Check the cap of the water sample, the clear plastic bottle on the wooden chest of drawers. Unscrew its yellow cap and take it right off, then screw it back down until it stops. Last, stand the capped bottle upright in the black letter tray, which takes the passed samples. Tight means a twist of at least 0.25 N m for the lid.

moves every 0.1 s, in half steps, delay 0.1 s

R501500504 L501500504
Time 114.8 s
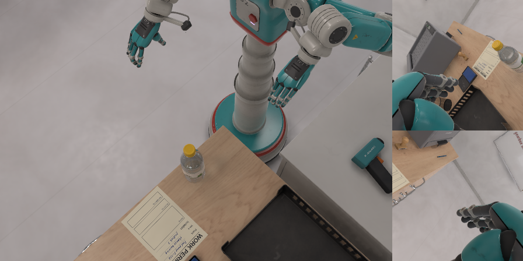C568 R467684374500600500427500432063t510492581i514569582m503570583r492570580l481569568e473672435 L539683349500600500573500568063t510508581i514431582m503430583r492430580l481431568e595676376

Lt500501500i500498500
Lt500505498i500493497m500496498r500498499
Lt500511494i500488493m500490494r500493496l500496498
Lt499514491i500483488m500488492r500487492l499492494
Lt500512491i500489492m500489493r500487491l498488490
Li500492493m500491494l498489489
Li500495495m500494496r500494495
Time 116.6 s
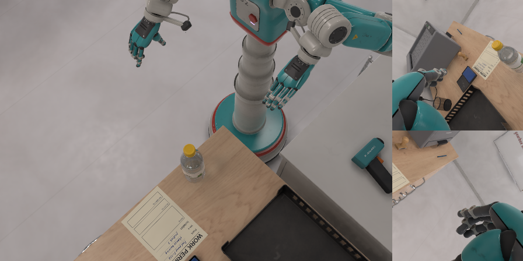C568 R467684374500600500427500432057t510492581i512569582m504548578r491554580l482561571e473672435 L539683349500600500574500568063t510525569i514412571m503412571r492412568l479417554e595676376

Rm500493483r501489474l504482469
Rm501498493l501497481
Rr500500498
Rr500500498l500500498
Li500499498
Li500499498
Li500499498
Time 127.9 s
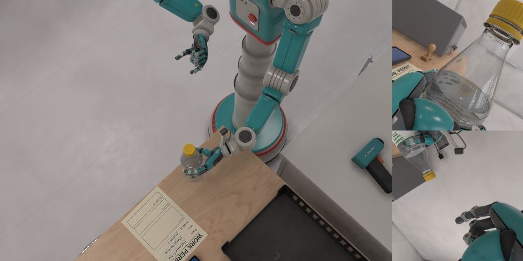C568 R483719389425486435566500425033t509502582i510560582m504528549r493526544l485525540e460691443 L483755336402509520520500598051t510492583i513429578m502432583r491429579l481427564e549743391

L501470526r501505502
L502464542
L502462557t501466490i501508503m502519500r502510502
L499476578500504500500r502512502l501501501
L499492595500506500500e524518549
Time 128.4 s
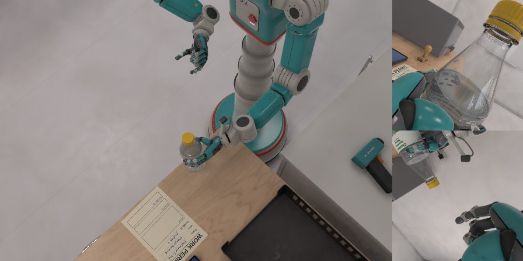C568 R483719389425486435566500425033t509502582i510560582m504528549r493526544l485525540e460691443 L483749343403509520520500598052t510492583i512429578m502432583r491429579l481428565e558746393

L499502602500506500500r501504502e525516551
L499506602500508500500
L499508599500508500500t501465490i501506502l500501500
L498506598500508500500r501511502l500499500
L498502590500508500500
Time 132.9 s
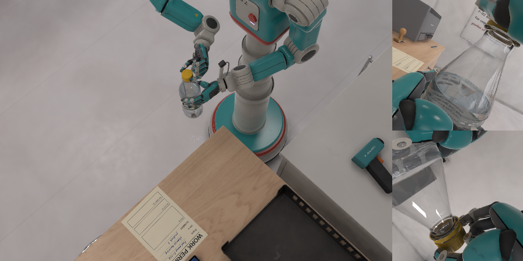C568 R483728387425486435566500425014t510515582i509550582m504528548r493526543l486526539e460703445 L482750388405509531531503595052t508493583i513429578m502433584r491430580l481426564e567749420

Rt506540472i508461474m500500498r500500498l500500498
Rt506538473i508460474m500500498 Ll500506504
Rt506536475i508458473m500500498r500500498 Lr501510502l500505504
Rm500500498l501500498
hold
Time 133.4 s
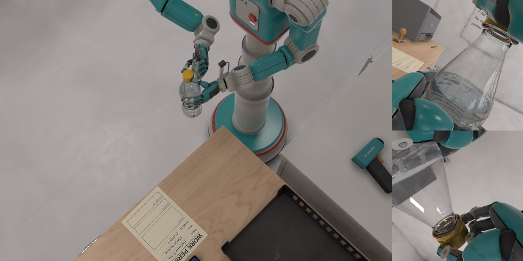C568 R483728387425486435566500425012t510519581i510553582m504530545r493526540l486526536e460703445 L482751388405509531531503595052t509493583i513429578m502433584r491429580l481428565e567749420

Ri508457473m500500498r500500498 Lt501464489m502520499r501506501l501503502
R502498503500494500500 L501498502500506500500
R501498502500486500500e488496522 L501498502500512500500r501505501
R499500503500480500500 L503498501502518499500m501520499
R499500503500476500500e484500540 L503496501500522500500
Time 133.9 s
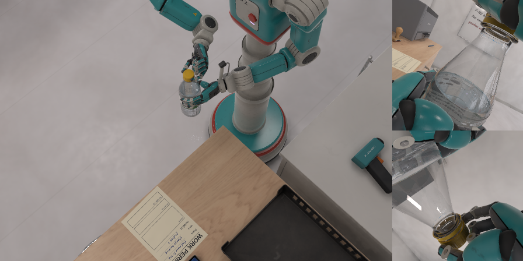C568 R483728387428486432569500428012t509520581i510553581m504531543r494526538l487526534e459703447 L482751388407509534535503594052t510493583i513429578m503433584r492430580l481428565e568749417

R499498503500470500500 L503496501500528500500t500464490
R498498504500464500500t508533478i508455472r500501499l500501500e486498548 L502496503500534500500
R498498504500462500500t508530480i508453471e489500548 L502496503500536500500
R499498503500462500500e491502544 L503498501499532498500e493418339
R499498503500462500500e495500535 L507500493498530497500t498465489i501505502r501514502l502501501
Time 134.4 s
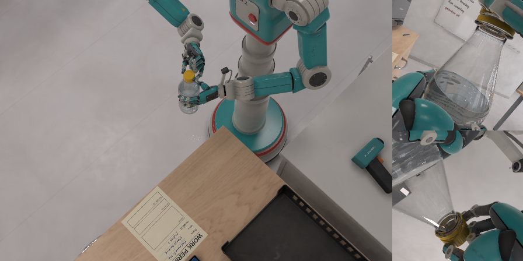C568 R483728387449486415586500448010t506524579i511557582m504531543r494527538l486526534e455702458 L482750389418507557557504582052t511492583i513428577m503433584r492429580l480428565e573744392

R498498504498456501500t510528482i508452470m500499499r500501500l500501500e496498527 L508500494499536498500
R497496502498446501500 L506498498500548500500r500506502l502502501e447420425
R494496502500438500500t507530480i508453471e500478486 L504496499502558499500
R496498501500428500500i508453472r499501499l500500499 L504498499501568497500l501504502
R496500501502420499500 L504498499499572498500r501512502l500502502
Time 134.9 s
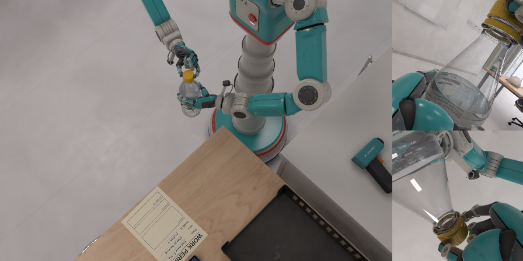C568 R482728386489485402599500488011t511522580i510556580m504529542r494528538l486527534e454700463 L483750389444508582583504556052t509493583i514429578m503433584r492429580l482428565e563723366

R498500501503418501500 L503498501499574498500
R500498500503424501500 L503496501499570498500t502464489r501507502l500501501
R501498502503438501500 L503496501500556500500i500504501r501505502l500504503
R502498503500454500500t504524488i506461485 L502496503500542500500
R502496506500476500500t501508498i501482498 L502494506500524500500
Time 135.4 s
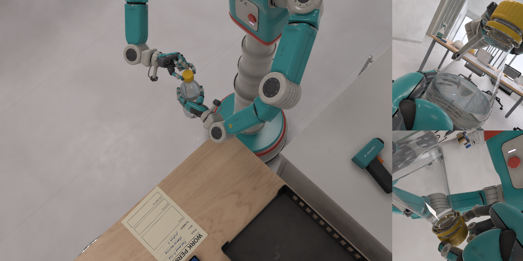C568 R482728385552486416585500553011t511522580i510556580m504529542r493528537l486527533e460699444 L485751388500509600600503500052t508493583i514430578m502434584r491430580l481427564e542717367

Rt500499500i500502500 Lt502464490m502519499r501508501
R502498506499500498500t500500499i501507500
Rt500498499i501509500 Li500504501r501506501l500502502
Rt500484500i501510501m500499503r500500501l500499502
Rt500482500i500503501m500499505r500499504l501498503
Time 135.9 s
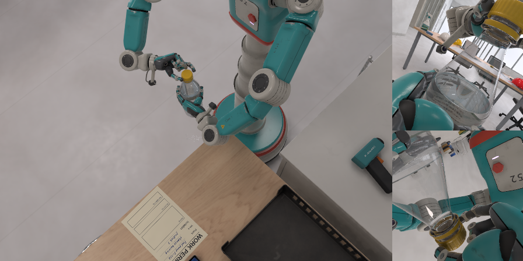C568 R482728385561486422579500562019t510516581i510560581m504529542r493528537l486527533e462701440 L485751388510509599599503489052t510493583i514429578m502434584r491431580l481428565e537718369

Rt500486500i500498501m500500506r500499503l500499504
Rt500496500i500496501r500499504
Rt500501500l500500501
Rm500500501r500499502l501500501
Rr500499502
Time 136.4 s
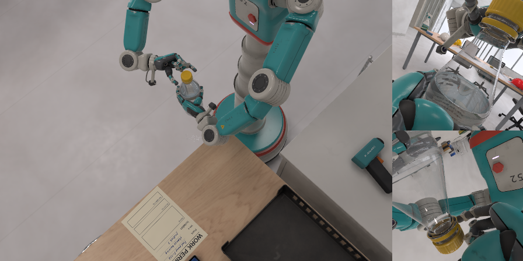C568 R482728385561486422579500561036t510500582i510561583m504529548r493527542l485526537e462701440 L485751388510509599599503489052t510493583i513429578m502434584r492430580l480428565e537718370

Rr500500501l500500501
Rr500500501l500500501 Lt499464489r501505501l501502501
Rl500500501
Ri500499500
hold
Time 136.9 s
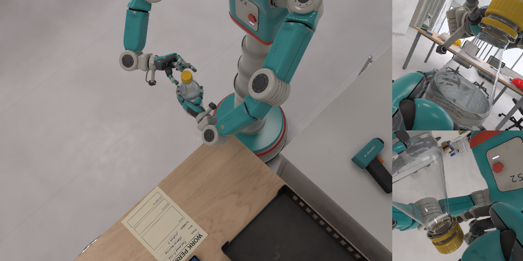C568 R482728385561486422579500561034t510501582i510561583m504529549r493526543l486526539e462701440 L485751388510509599599503489052t510493583i513429578m502434584r492430580l480428565e537718370

hold
R506496506 L504494507
hold
hold
R505498504
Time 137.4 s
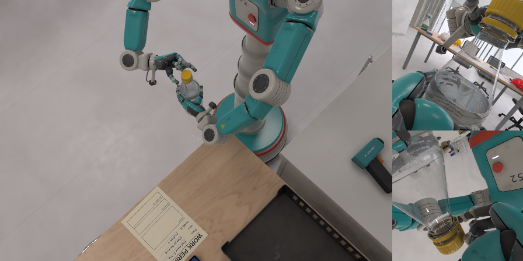C568 R483728386561486422579500561034t510501582i510560583m504529549r493526544l486526539e462701441 L485750388510509599599503489052t510493583i513429578m502433584r492430580l481427565e537718369

Lt498464489l502502501
R503498505
R503498508500506500500 L503496505498494501500
R505498511500518500500 L503496505498484501500
R507498514500532500500 L503494505498472501500
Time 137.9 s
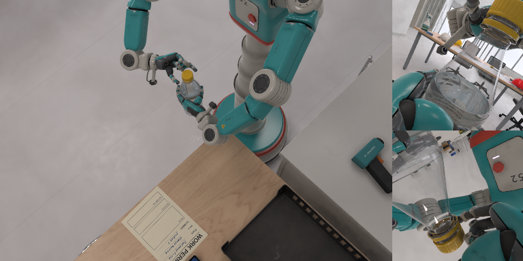C568 R483728386560486421580500560034t510501582i510560583m504529549r493526544l486526539e462700442 L485751388509509599600503491052t509493583i513429578m502434584r492430580l481427565e538717369

R509498513500544500500 L503494505500460500500
R511498509500556500500 L503496505500448500500
R511498505498570501500 L502498506498438501500t500464489r501506502l500503502
R509498503500574500500 L502496506498434501500
R509498503500570500500 L502496506500436500500
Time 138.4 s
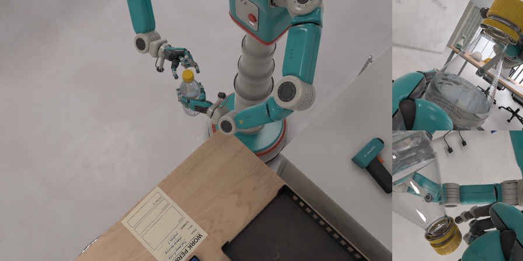C568 R483728387519485403598500519034t510501582i510560583m504529549r493526544l486526539e455697457 L484750389469509595595503531052t508493583i513429578m502434584r492430580l481427565e554717364

R511500502500568500500 L501498504500440500500e560556532
R511500502500558500500 L501500504500448500500e548560542
R508500502501546502500 L499498506499458498500
R507498500501542502500 L498496504500462500500e529562565
R507500500500542500500 L501496502499462503500t501464489i500504501r501507501
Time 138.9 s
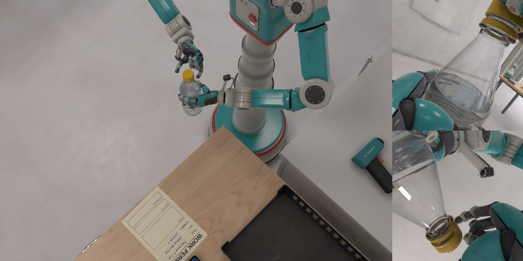C568 R484728387465486408593499464034t510501582i510560583m504529549r493526544l486526539e456711469 L483750389427510568568503573052t509493583i513429578m502434584r492430580l480428565e570732374

R506500498500546500500 L501496502498460501500
R505500497501550502500 L498500501499456498500e493518522
R502500496501544502500 L499502503498460497500r501505501
R500500500501534502500 L499500503498470497500
R499500503500520500500 L501498502499484498500
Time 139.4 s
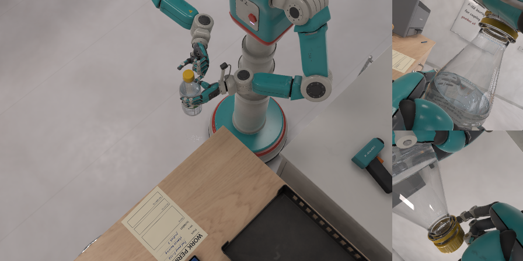C568 R484728387431486429572500430034t510501582i510560583m504529549r493526544l486526539e460718461 L482750388408510537538503592052t510493583i513429578m502434584r492430580l480428565e572739383

L501498502500494500500
hold
hold
hold
R500498500
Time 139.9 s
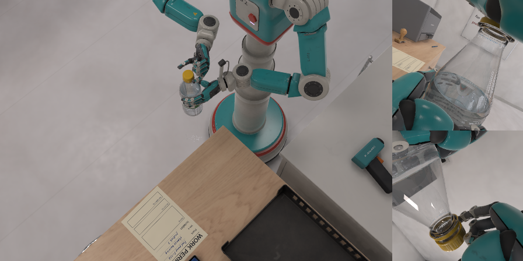C568 R484728387425486435565500424034t510501582i510560583m504529549r493526544l486526539e461720459 L482750388405511530531503595052t510493583i513429578m502433584r492430580l480428565e571740385

R499498498 L498498501t499464489l502502501
hold
L500498500
hold
hold
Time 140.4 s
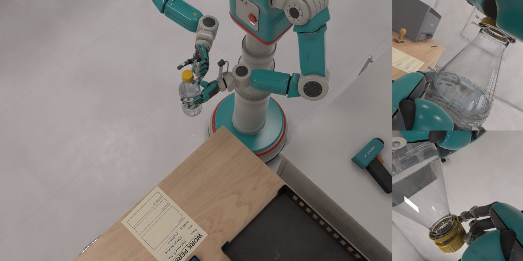C568 R484728386425486435565500424034t510501582i510560583m504529549r493526544l486526539e461720458 L482750388405511531531503595052t509493583i513429578m502434584r492430580l481427565e571741385

hold
Rt500507501i500495500
hold
Ri500496500
Ri500495500
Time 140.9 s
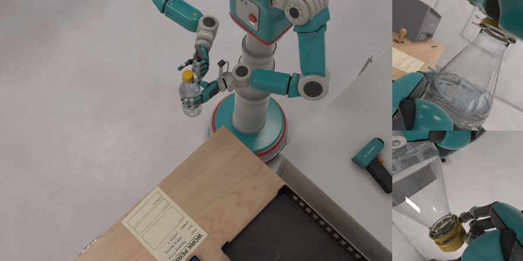C568 R484728386425486435565500424027t510506582i510556583m504529549r493526544l486526539e461720458 L482750388405511531531503595052t509493583i513429578m502434584r492430580l481427565e571740384

hold
Rt499502500i499495500
Ri499500500
Rt500502500 Lt501464489r500506502l500503502
Rt500503500i500501500
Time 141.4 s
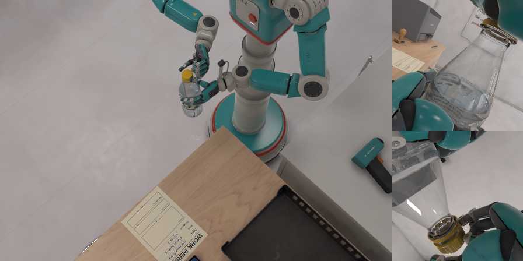C568 R484728386425486435565500424022t510509583i510552583m504529549r493526544l486526539e461720458 L482750388405511531531503595052t508493583i513429578m502433584r492430580l481427565e571740384

Rt500505500
Rt500506500
Rt500506500
Rt500507500
Rt500503499i500497500
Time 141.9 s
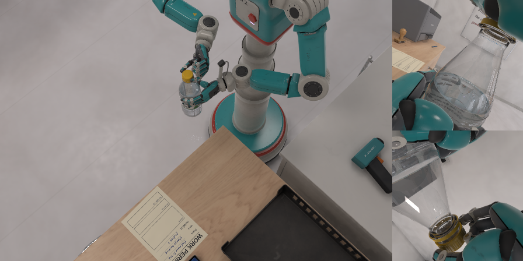C568 R484728386425486435565500424017t510515583i510554583m504529549r493526544l486526539e461720458 L482750388405511531531503595052t509493583i513429578m502434584r491430580l480428565e571740384

Rt501507498i501490499r500500499
Rt501512496i501484497m500500498r500500498l501500498
Rt501513496
Rt501514496i502486497m500500498r500500498
Ri502487498m500500498r500500498l500500498
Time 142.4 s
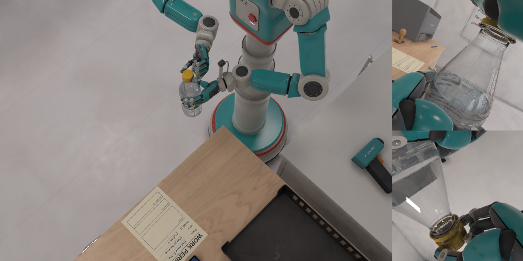C568 R484728386425486435565500424014t510516582i509552583m504529547r493526542l486526538e461720458 L482750388405511531531503595052t509493583i513429578m502434584r491430580l480428565e571740384

Rm500500498
hold
R501498502500498500500m500500498r500500498l500500498 L501498502500502500500
R499498503500488500500 L501498502500512500500
R498498504500474500500 L503498501500522500500
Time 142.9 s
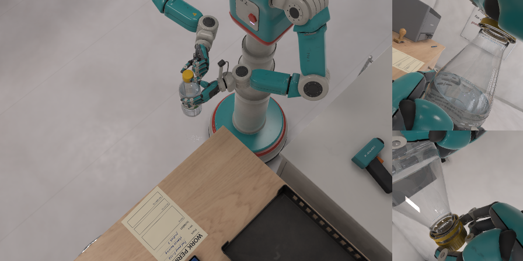C568 R484728386425486435566500425014t510517582i510552583m504529544r493526540l486526535e461720458 L482750388406511531532503595052t509493583i513429578m503434584r491430580l480428565e571740384

R497498507498460501500t501513496m500500498r500501499l500501499e480468535 L503496501500534500500
R497498507498454501500 L504496502500542500500
R496498505500460500500 L504496502500538500500e506498501
R498498504500468500500 L504500499499528498500e497494495
R499500503500470500500 L503500501499524498500e487474466
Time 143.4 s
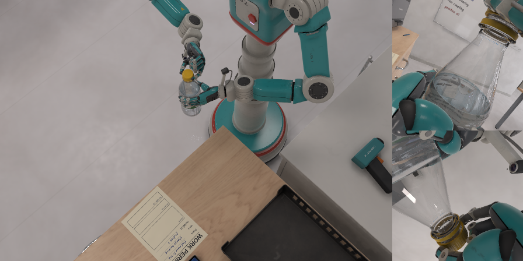C568 R483728386450486415586499449013t509517582i510552583m504529542r493527538l486527534e457714467 L482750389418510557558503582052t509493583i513429578m503434584r491430580l480428565e573738381

R499500503500472500500t502512497m500501499r500501499l500501500 L503500501502526499500t502463489m501518498r501507501e475454442
R498498501500472500500 L503498501502526499500
R498496501500468500500 L503496498500530500500r501506501
R497496502500454500500 L503496498501540502500
R497496502500440500500 L504496499501552502500
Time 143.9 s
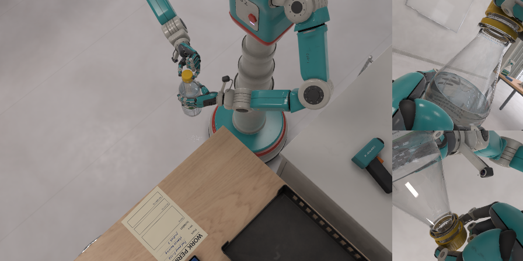C568 R483728386474485404597500474014t510517582i510552583m504530541r493528537l485528534e456710469 L483751389434511575575504566052t509493583i513429578m503433584r492430580l481427565e567727370

R497498502500430500500 L504496499500562500500
R497498502500424500500 L504496499499568498500
R497498502503426501500 L504496499501566497500
R498498501503436501500 L504496499502558499500
R501498502500450500500 L503496501500546500500
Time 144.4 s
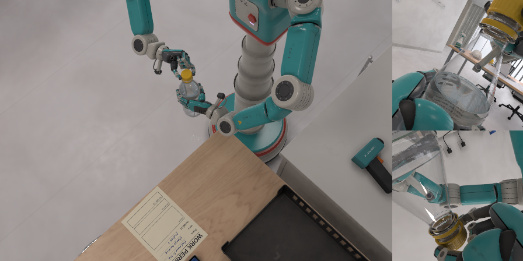C568 R482728386534486407594500534014t511517582i510552583m504530541r493528537l485528534e456699453 L484751388482511598598503518052t510493583i513429578m502433584r492430580l481427565e549715364

R501496502500460500500 L502494503500536500500
R501494502500474500500 L502494503501524502500
R502492503 L502494503501512502500
R503492505
hold
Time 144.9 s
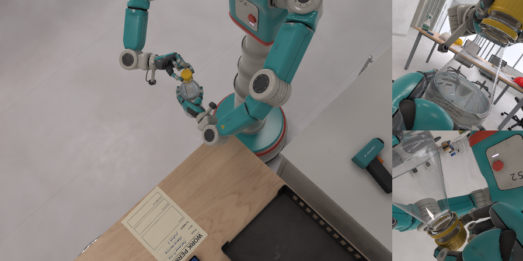C568 R482727385561486422579500561014t511516582i510552583m504530541r493528537l485528534e461701442 L485751388510511599599503489051t510492583i513429578m502433584r491430580l481427565e537717369

R503496505500500500500 L503496505
hold
hold
hold
hold
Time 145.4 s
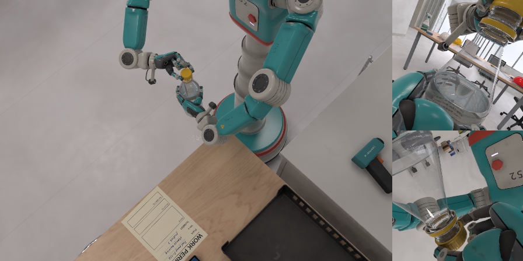C568 R482727385561486422579500561014t511516582i510552583m504530541r493528537l485528534e461701442 L485751388511511599599503489052t510493583i513429577m502433583r491430580l481427565e537717369

R503498505 L505494504
R504498507 L506494506t499465489m502519499l501503502
hold
hold
hold
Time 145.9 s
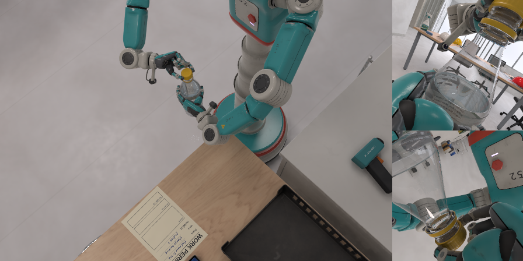C568 R483727386561486422579500561014t511517582i510552583m504530541r493528537l485528534e461701443 L486750388511511599599503489052t509492583i513429577m502433584r491430580l481427565e538717368

R503490505
R503480505
R503468505
R502460503
R502460503
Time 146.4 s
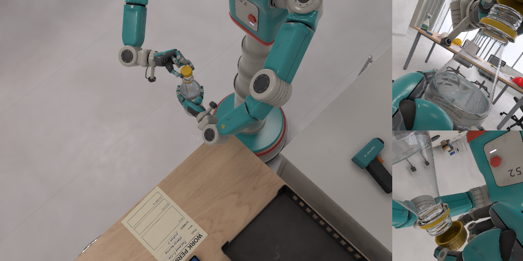C568 R483723386561486422579500561014t511517582i510552583m504530541r493528537l485528534e460698444 L486750388510511599599503489051t509493583i513429578m503433584r492430580l480427565e538717368

R503466505
R503480505
R502492503
hold
hold
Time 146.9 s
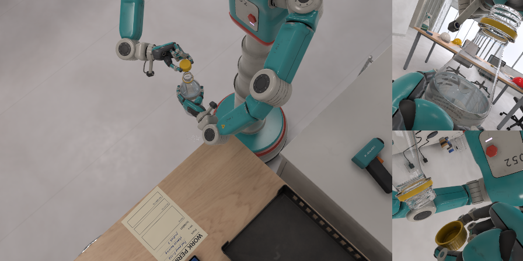C568 R483717386561486422579500561014t511517582i510552583m504530541r493528537l485528534e459694445 L486750388510510599599503489052t509493583i513429578m503433584r492430580l480427565e538717368

R504516502
R504532499
R506538498
R506536498
R504526502t499513496
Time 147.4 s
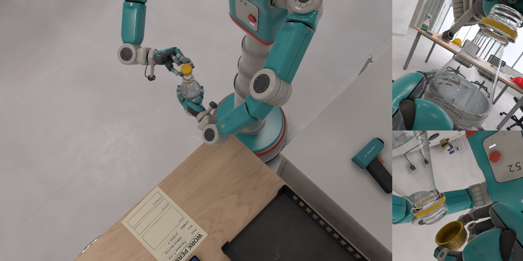C568 R483722385561486422579500561014t511517582i510552583m504530541r493528537l485528534e460698443 L486750388510510599599503489052t509493583i513429578m503433584r492430580l480427565e538717368

R503518505 Lt502464489m501519499
R503514505
R502512503
Rt502513497i501487497
hold
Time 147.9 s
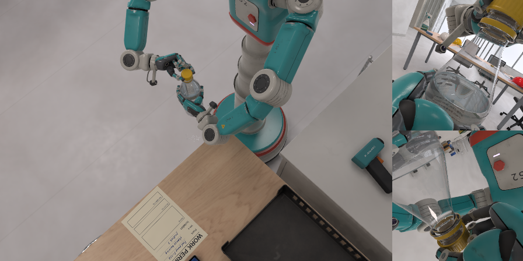C568 R483728385561486422579500561014t509517582i510551583m504530541r493528537l485528534e462702442 L486750388510511599599503489052t510492583i513429577m502433584r491430580l481427565e538717368

R503498505
hold
hold
R503498505500512500500 L502496503500488500500
R504498507500526500500 L503496505500476500500
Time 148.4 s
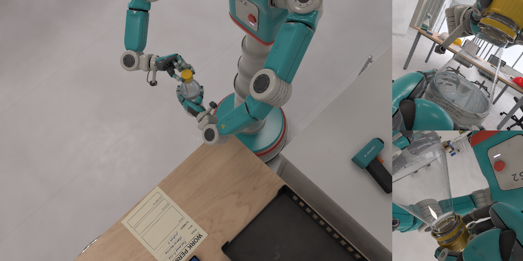C568 R483728385561486422579500561014t510517582i509551583m504530541r493528537l485528534e462702442 L486750388510511599599503489052t510492583i513429577m502433584r491430580l480427565e538717368

R506498508498538501500 L504494507500466500500
R506500508498550501500 L502494506498456501500
R506500508500564500500 L502496506499444503500t500464489l502502501
R506500506499572498500 L502498506501434502500
R506498506499572498500 L502496506500434500500
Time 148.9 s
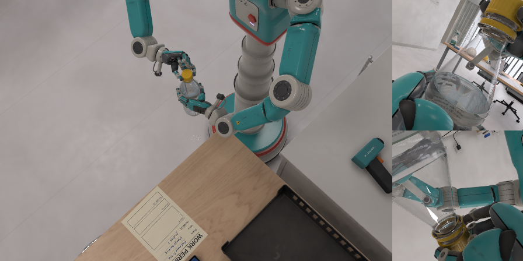C568 R483728385526486405596500526014t510517582i509550582m504530541r493528537l485528534e456699455 L485750389476510597597504524051t510492583i513429577m502433584r491430580l481427565e551716364

R506498506500570500500e501552559 L501496504500438500500
R506500506501562502500 L501498504500444500500e557562541
R506500506503548501500 L501500504499456498500
R505500504500538500500 L501498504499464498500e532558555
R504498502498536501500 L499496503500468500500
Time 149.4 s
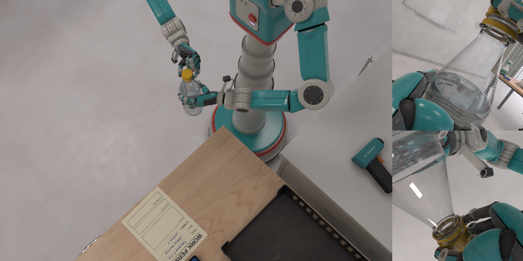C568 R483728386470486406595499470014t510517582i510550582m504530541r493528537l485528534e457713470 L483750389431511572572503569052t509493583i513429578m502433584r492430580l481427565e569729372

R504498502500536500500 L499496503501470502500e514548560
R506498501500542500500 L499496503499464503500t500464489l500503502e504528538
R506498501501548502500 L498498501498458501500
R506498501501546502500 L499502503501460497500
R504496502501538502500 L499500503502466499500
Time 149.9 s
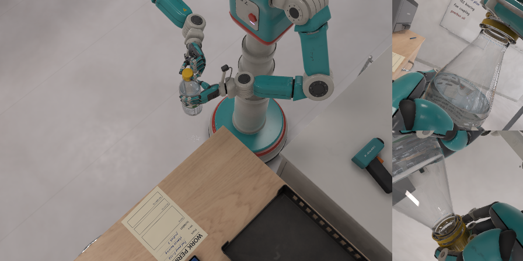C568 R483728386438486423578499438013t510517582i510550582m504530541r493528537l485528534e459719466 L482750389412510546546504588052t509493583i513429578m503433584r492430580l481427565e573739384

R504496502500524500500 L501498502500478500500
L501498502
hold
Lt502464489l500503502
hold
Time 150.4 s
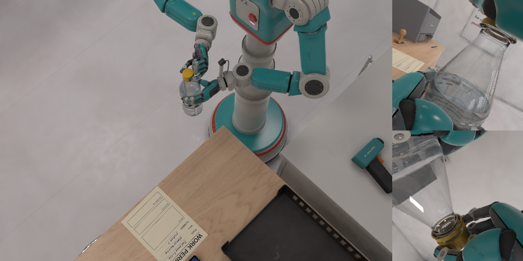C568 R483727386425486435565500424013t511517582i510550582m504530541r493528537l485528534e462723461 L482750388405511530531504595052t509493583i514429578m503434584r492430580l481427565e572742387

Rt500509498i501492499
R501500502t500502500i500498500
Rt500498500i500501500
Rt500497500i500503500
R502500503500496500500t500491500i500506500m500500501r500500501 L501498502500502500500
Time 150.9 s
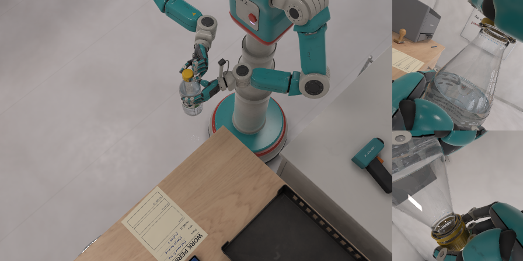C568 R483728386425486435566500424015t511516583i510552583m504530541r493528537l485528534e462723461 L482750388405511531531503595052t510493583i513429578m503433584r492430580l481427565e572742387

R506500508500486500500t500486499i500512500m500499504r500500502l500499502 L501498502500512500500
R508500512500474500500t499489500r500499502l501498503 L504498502500524500500
R505498511500464500500i500502500m500500504r500499504l500499503 L504498502500534500500
R501498509498456501500t499498500m500500504 L503496501500540500500
R498498508498452501500i500497500r500500503l500500501e486472536 L503496501500544500500
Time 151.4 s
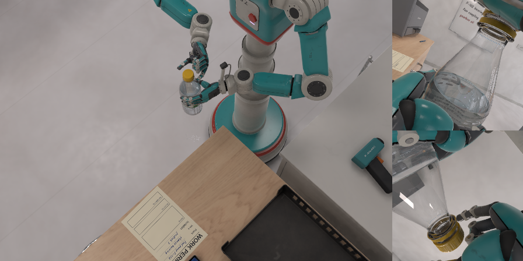C568 R484728387437486423577500437035t510502583i510564583m504529545r494527540l486526536e460720466 L482750389411511545545503589051t510493583i513429577m503433584r492430580l480428565e573739384

R497498507500450500500m500500502r500500502l501500502 L504498499499544498500e495528539
R495500503500450500500m500500501e488468511 L506502498498544497500
R494502502500450500500l500500501 L507500500499544498500
R496500501501448502500l500500501 L504498499498546501500t499464489
R497498499502446499500 L503498498498548501500
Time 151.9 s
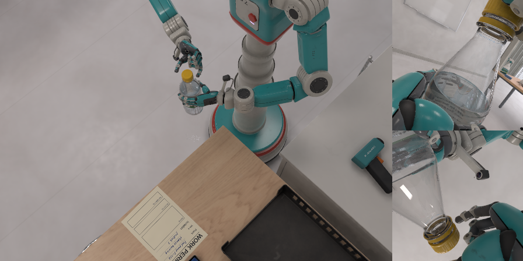C568 R484728388476485404597500476033t510502582i510561583m504529548r494527543l486526539e456711471 L483750389436512576577503564052t511492583i513429577m503433584r491430580l480428565e571743388

R497498499502438499500 L503496498500556500500
R497500502500432500500 L504496499500560500500
R497500502503436501500 L506494498498554501500
R498498501503448501500 L504494499498546501500
R501496497500460500500 L504496499498536501500
